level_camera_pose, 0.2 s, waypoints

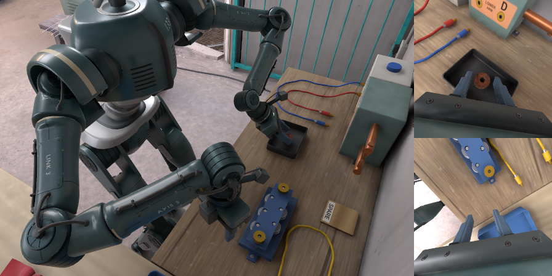R 20 607 322, 1 100 0, 62 -1 -79, 44. L 254 734 722, 70 71 0, -1 1 -100, 48. Base. Camera 768, -1 72 70, 100 2 0
R505652331501600500562499421044 L564684431570571500499501400048 B500500500

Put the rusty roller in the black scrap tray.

L564674430
